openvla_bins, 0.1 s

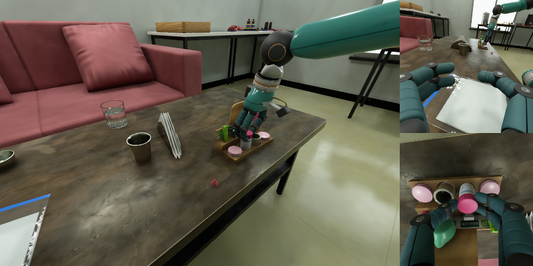R 145 -1 522, -10 77 63, -80 31 -52, 25, tips 0 -21 146, 12 21 146, -12 22 147. L -430 123 226, 70 -32 64, 71 33 -62, 34, tips 0 26 130, 12 -25 131, -12 -25 130. Base. Head -39 32. Camera 340, 0 -85 -52

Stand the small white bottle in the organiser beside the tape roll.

128 130 129 128 128 128 21 128 128 128 128 128 128 128 128 128 128 128 128 128 128 128 70 128 128 128 128 128 128 128 128 128 128 128 128 128 128
